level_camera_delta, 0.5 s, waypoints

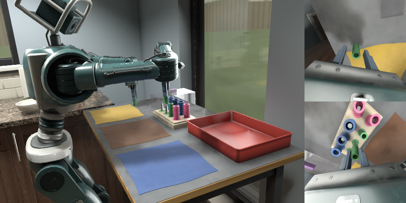R 49 274 1111, 0 100 0, -36 0 -93, 22. L -128 356 1390, 1 100 1, -3 1 -100, 51. Base. Camera 406, -2 27 96, 100 6 0

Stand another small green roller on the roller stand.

R498504500500500500497 B500500500
